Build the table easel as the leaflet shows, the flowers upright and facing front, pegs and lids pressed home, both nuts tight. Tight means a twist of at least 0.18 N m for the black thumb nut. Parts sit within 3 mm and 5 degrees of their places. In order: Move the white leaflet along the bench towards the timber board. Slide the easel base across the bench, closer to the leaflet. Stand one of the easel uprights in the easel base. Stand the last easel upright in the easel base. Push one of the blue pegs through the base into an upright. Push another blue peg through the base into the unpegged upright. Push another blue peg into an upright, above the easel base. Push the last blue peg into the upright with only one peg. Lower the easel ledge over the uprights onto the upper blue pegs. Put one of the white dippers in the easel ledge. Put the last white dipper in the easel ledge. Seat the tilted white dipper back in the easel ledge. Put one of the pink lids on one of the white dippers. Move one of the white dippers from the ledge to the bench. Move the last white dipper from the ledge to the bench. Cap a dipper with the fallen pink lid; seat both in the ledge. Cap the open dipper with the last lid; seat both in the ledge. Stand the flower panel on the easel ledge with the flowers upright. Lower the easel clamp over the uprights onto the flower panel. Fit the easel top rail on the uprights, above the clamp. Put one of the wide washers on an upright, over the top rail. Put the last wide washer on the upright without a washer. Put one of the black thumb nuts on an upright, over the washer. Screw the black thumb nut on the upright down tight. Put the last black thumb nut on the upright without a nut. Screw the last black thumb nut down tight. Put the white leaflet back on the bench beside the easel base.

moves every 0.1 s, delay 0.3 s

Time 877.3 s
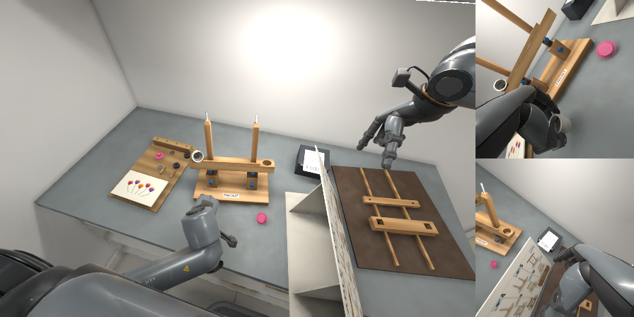C549 R582586326479589459520545587071t517487622i529603624m506544575r487540567e621521240 L476655317469595502480496402033t517480624i526430625m506430625r487458556e408611246 E517549

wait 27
L500502500
L500504500
L500507500
L500509500
L500509499
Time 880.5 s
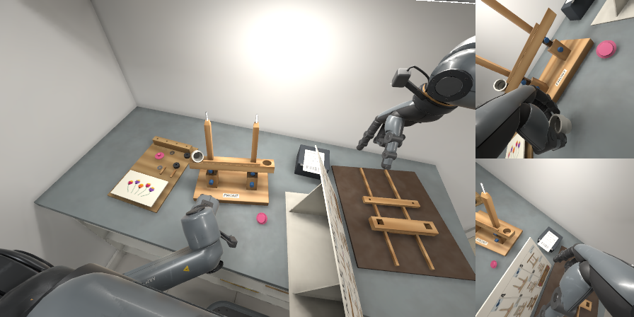C549 R582586326479589459520545587071t517487622i529603624m506544575r487540567e621521240 L476656317469595502480496402033t517480624i526430625m506431625r486457556e408611246 E517549

L500509499499500499500
L500506500
L500504500
hold
hold
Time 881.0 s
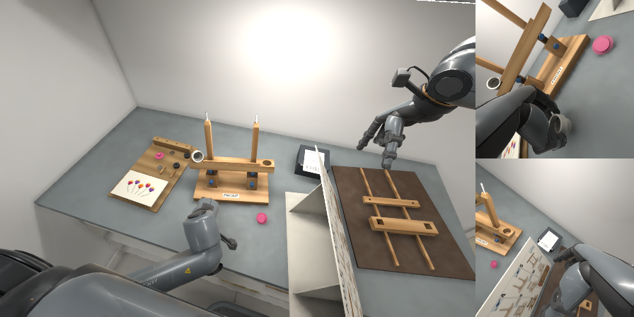C549 R582586326479589459520545587071t517487622i529603624m506544575r487540567e621521240 L476660317470595502480495402033t517480624i526430625m506431625r486457556e408611245 E517549

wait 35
Lt501493499i500504499m500503499
Lt500498500i500501500m500501500
Lt500501500i500499500m500499500
Lt500501500i500498500m500498500
Lt500502500i500498500m500498500
Lt500502500i500497500m500497500
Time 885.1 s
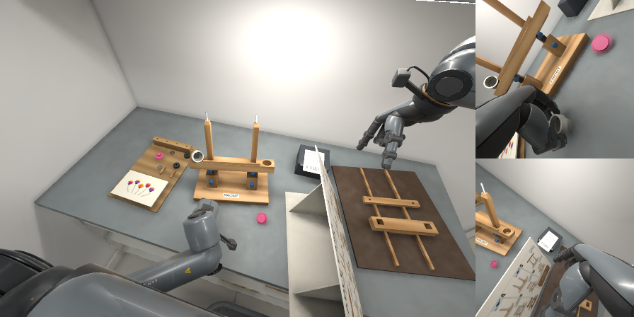C549 R582586326479589459520545587071t517487622i529603624m506544575r487540567e621521240 L476661317470595502480495402035t517481624i526429625m506430625r486457556e408611245 E517549

Lt500506500i501492500m500492500r500501502
Lt500508500i501489500m500489500r500502506
Lt500506500i501492500r500503507
Lt500503500r500501506
Lr500500504
Lr500500503
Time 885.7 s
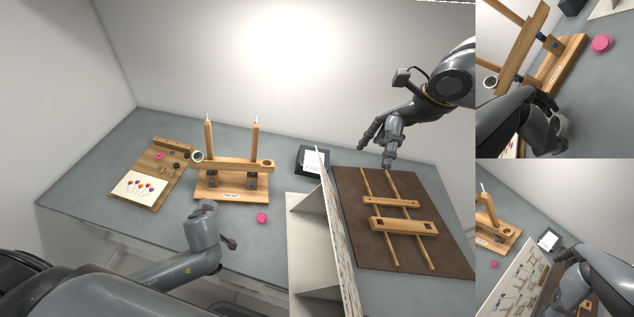C549 R582586326479589459520545587071t517487622i529603624m506544575r487540567e621521240 L476661317470595502480495402052t517488624i527419625m506420625r487459560e408611245 E517549

hold
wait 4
L500498500
L500496500
L500490500
L501484502501500500500
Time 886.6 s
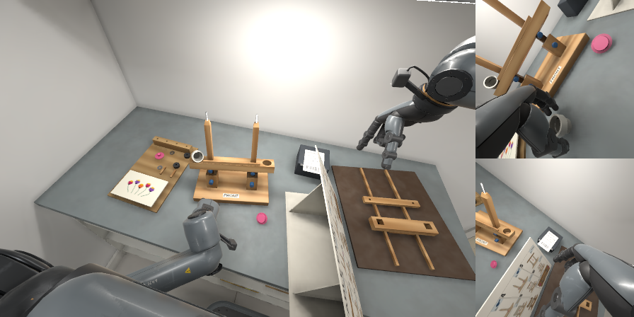C549 R582586326479589459520545587071t517487622i529603624m506544575r487540567e621521240 L476661317470595502480495402056t516490624i527417625m506417625r487460566e408611245 E517549

L503478507503497501500
L505476513506494501500t500497500i500502500m500503500
L507476520511491501500t500492500i499508500m500509500e514510515
L507477525514488501500t500488500i499511500m500512500
L503476525516486500500t500489500i499512500m500512500
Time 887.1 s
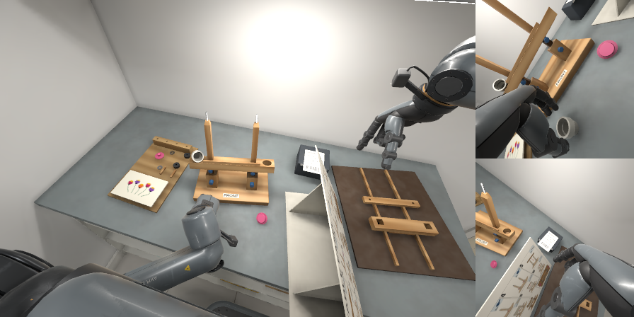C549 R582586326479589459520545587071t517487622i529603624m506544575r487540567e621521240 L476654318470595503481497402056t516490624i527417625m506417625r487460566e409612246 E517549

R500500500 L499476522518486499500t500490500i499507500
L494475517519487498500t500492500i499507500m500506500
L490474514520487496500t500497500
L487474515520488495500i500503499m500501499
L486474517520489494500t501495499i500504499m500503499r500500499e497498504
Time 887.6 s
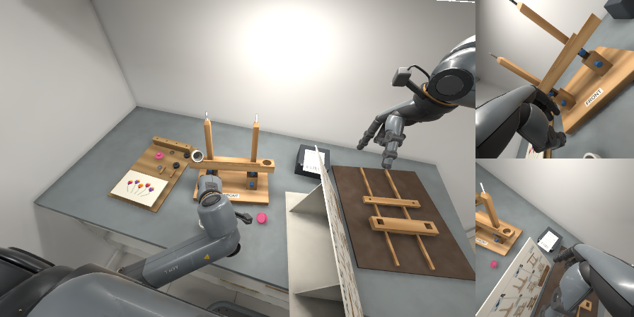C549 R582586326479589459520545587071t517487622i529603624m506544575r487540567e621521240 L478641331467592521504523403030t516477624i526430625m506431625r487460566e418617253 E517549

L488474522520489493500t500498500i500501500m500501500r500500501e499498509
L491475528519490492500t500497499i500501500m500501500r500499500
L494479530517491492500t500501500i500499500r500500501
L496482529515492493500i500499500
L498487522511494495500
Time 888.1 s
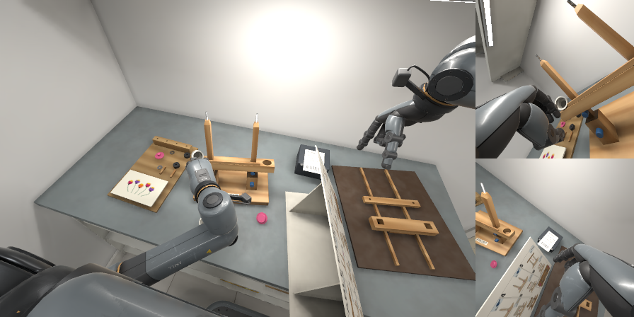C549 R582586326479589459520545587071t517487622i529603624m506544575r487540567e621521240 L472626342468583546530555422018t517471623i525436624m506436624r487460566e418617255 E517549

L499492514506497497500
L499496507503499499500
hold
hold
hold
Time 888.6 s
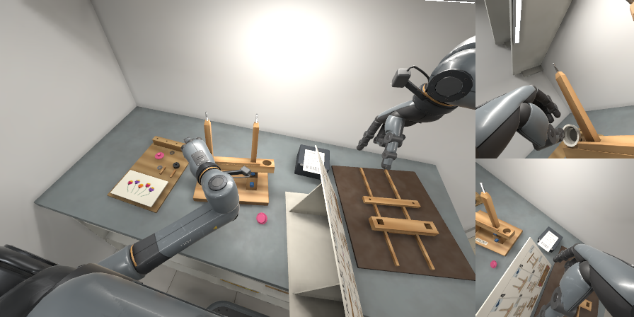C549 R582586325479589459520545587071t517487622i529603624m506544575r487540567e621521240 L470617355470574561546567441019t517471623i525435625m506436624r487460567e423618261 E517549

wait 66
L500501501
L499503502500499500500
L498505504
L497507506501499500500
L497509508
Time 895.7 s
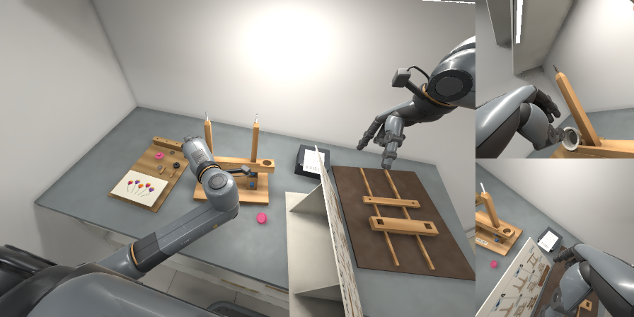C549 R582586326479589459520545587071t517487622i529603624m506544575r487540567e621521240 L470617356470573561546567442020t517471623i525435625m506436624r487460567e423618262 E517549

L497509508500499500500
L497508507500499500500
L497506505
L497505504
L497505504
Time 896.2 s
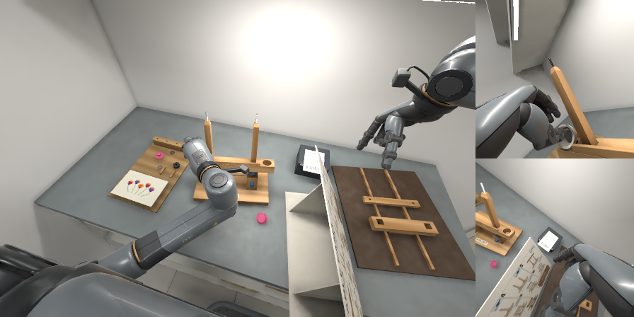C549 R582586326479589459520545587071t517487622i529603624m506544575r487540567e621521240 L468621359469573561547568443020t517471623i525435625m506436624r487460567e424618263 E517549

L498504504
L499503503
L499502502
L499502501
hold
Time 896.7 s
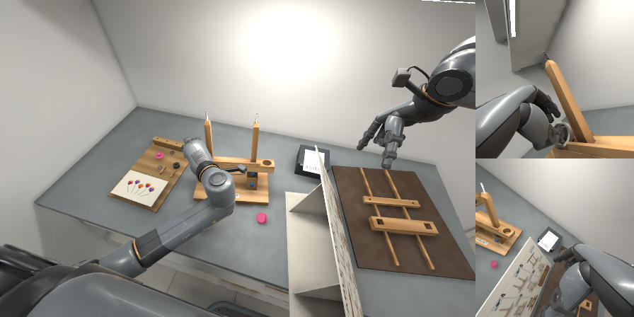C549 R582586326479589459520545587071t517487622i529603624m506544575r487540567e621521240 L467624362469572561547568444020t517471623i525435625m506436624r487460567e424618263 E517549

L500500500
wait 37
Lt500497500i500503500m500502500
Lt500496500i500505500m500504500
Lt500496500
Lt500496500i500505500m500504500
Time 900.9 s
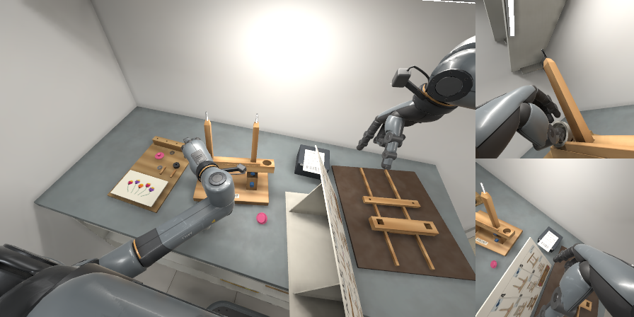C549 R582586326479589459520545587071t517487622i529603624m506544575r487540567e621521240 L467625363469573561547568444019t517471623i525435625m506436624r487460567e423618263 E517549

Lt500496500i500505500m500504500
Li500505500m500504500
Lt500496500i499506500m500504500
Lt500496500i499505500m500504500
Lt500496500i500501499m500504500
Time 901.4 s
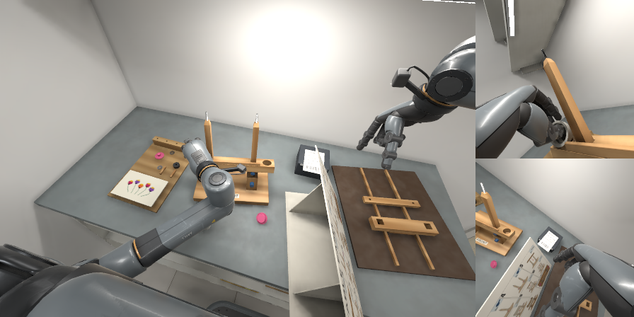C549 R582586326479589459520545587071t517487622i529603624m506544575r487540567e621521240 L467625363469573561547568444007t517465623i524443625m506442624r487460567e423618263 E517549

Lt500501500i500502499m500502500
Lt500497498i500505498r500500499
Lt501493497i499508498m500502498r500500497
Lt501493498i499507498
Lr500500497
Lr500500497
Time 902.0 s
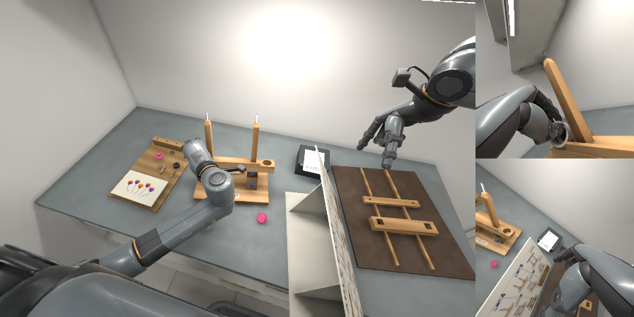C549 R582586326479589459520545587071t517487622i529603624m506544575r487540567e621521240 L467625363469572561547568444000t517463623i524446625m506446624r487460566e424618263 E517549

Lr500500497
Lm500501500r500500497
hold
Lr500500497
hold
hold
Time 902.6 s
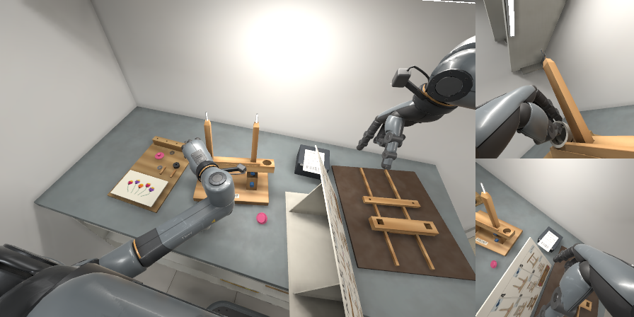C549 R582586326479589459520545587071t517487622i529603624m506544575r487540567e621521240 L467625363469572562547568444000t517462623i524446625m506446624r487460561e423618263 E517549

L500499500r500499499
L500498500
L500495501e498499504
L500492501r500498499
L501488500
L502485498
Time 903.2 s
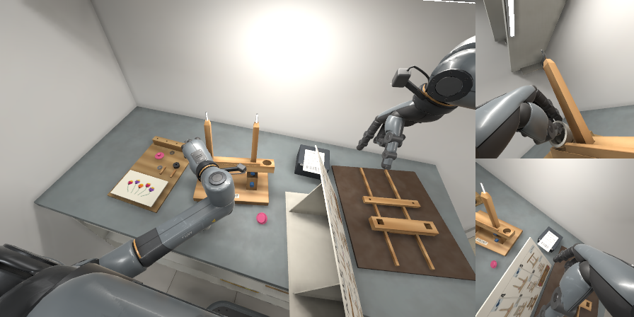C549 R582586326479589459520545587071t517487622i529603624m506544575r487540567e621521240 L467624363469573561547568444000t517462623i524446625m506446624r487459558e424618263 E517549

L502484497
L502486497
L502490498
L501494499
L500497500
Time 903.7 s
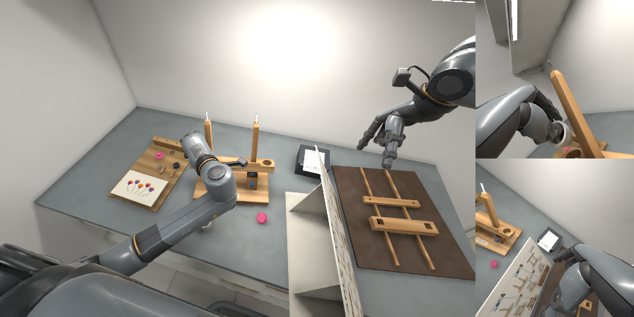C549 R582586326479589459520545587071t517487622i529603624m506544575r487540567e621521240 L467617362469573561547568443000t517462623i524447625m506446624r486457557e424617265 E517549

hold
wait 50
Lt502494498i500504498
hold
hold
hold
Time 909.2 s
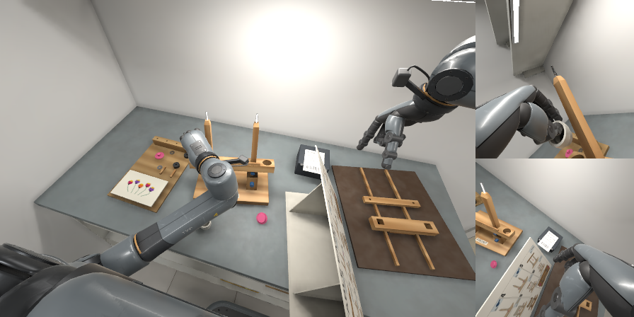C549 R582586326479589459520545587071t517487622i529603624m506544575r487540567e621521240 L468615362469573561547568444000t517462623i524447625m506446624r486457557e424618266 E517549

hold
hold
L497500495498499500500
L494501489495499498500
L490506480491498496500i500505499m500502499e495501486
L486513473486497495500
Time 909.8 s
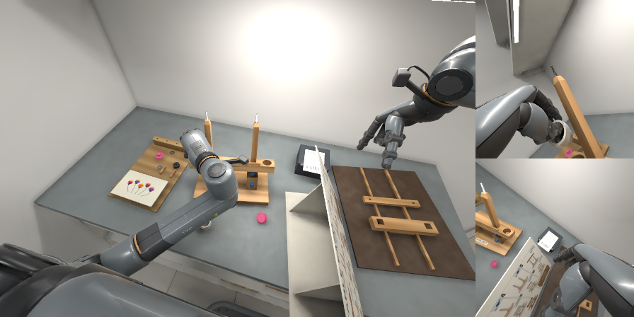C549 R582586326479589459520545587071t517487622i529603624m506544575r487540567e621521240 L468615362469573561547568444000t517461623i524446625m506446624r486457557e424618266 E517549

L483523471482498494500
L483532471480499492500t501493498i499507498m500503499
L483539474480500492500t501492497m500503498
L484543477481503492500t502491497i499507497e489496472
L484543477482505491500e484492470
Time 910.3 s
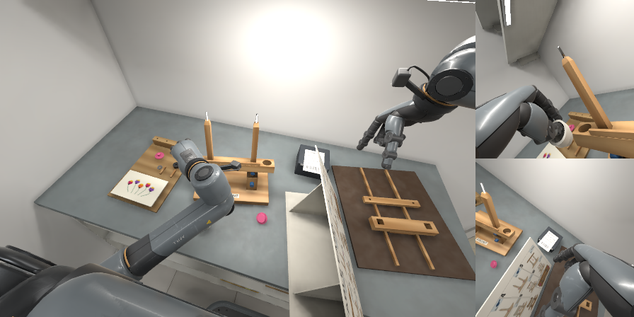C549 R582586326479589459520545587071t517487622i529603624m506544575r487540567e621521240 L462621350473586544553551432000t517461623i524446625m506446624r486457557e422618256 E517549

L483541474484507491500e483489468
L485538473486507492500e483487468
L487532475489506493500e485486473
L490525482493504495500
L494519489496503497500t501495499i500505499m500501500
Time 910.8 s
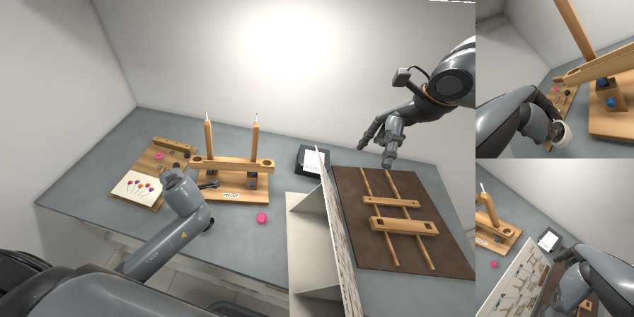C549 R582586325479589459520545587071t517487622i529603624m506544575r487540567e621521240 L453644335490599512553515417000t517461623i524446625m506447623r486457557e415615239 E517549

L498512495
L500506498499500500500i500506498
L500502500t501494498
hold
L500500500
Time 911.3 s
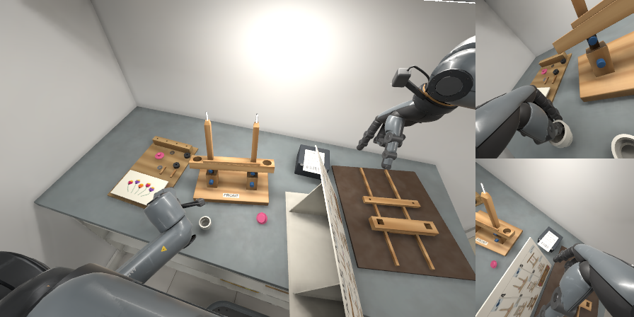C549 R582586326479589459520545587071t517487622i529603624m506544575r487540567e621521240 L449657326499600500547501412000t517462623i524446626m506446624r486457557e410611229 E517549

hold
hold
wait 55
L500501500501500500500
L500504499503500500500
L500507498504500500500
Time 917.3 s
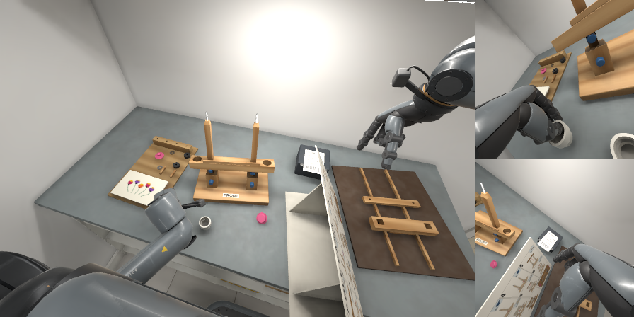C549 R582586326479589459520545587071t517487622i529603624m506544575r487540567e621521240 L449658326498600500547500412000t517462623i524447625m506446624r486457557e411611229 E517549

L500508499504500500500
L500507499503500499500
L500504499
L500502500
hold
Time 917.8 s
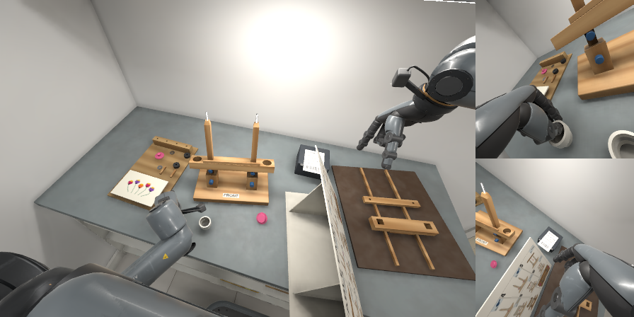C549 R582586326479589459520545587071t517487622i529603624m506544575r487540567e621521240 L449661326499600505548505412000t517462623i524447625m506446624r486457557e411610227 E517549

hold
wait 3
L500501500
hold
hold
Lt501493498
